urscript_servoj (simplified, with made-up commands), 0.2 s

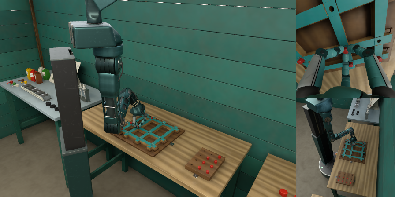R joints -56 -3 116 -39 -98 -116, 300 205 47, 0 0 -100, -95 32 0, 10, tips 0 -13 152, 12 7 152, -11 6 152. Torso joints 775. Base. Camera -144 -969 836, 36 83 -43, 92 -39 2
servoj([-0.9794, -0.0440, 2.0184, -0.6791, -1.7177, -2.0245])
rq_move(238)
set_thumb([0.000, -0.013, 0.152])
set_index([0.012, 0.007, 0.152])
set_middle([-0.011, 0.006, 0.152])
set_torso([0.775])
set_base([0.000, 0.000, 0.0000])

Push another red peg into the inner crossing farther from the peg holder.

servoj([-0.9787, -0.0471, 2.0223, -0.6754, -1.7105, -2.0342])
rq_move(255)
set_thumb([0.000, -0.014, 0.152])
set_index([0.013, 0.007, 0.152])
set_middle([-0.012, 0.006, 0.152])
set_base([0.000, 0.000, -0.0001])
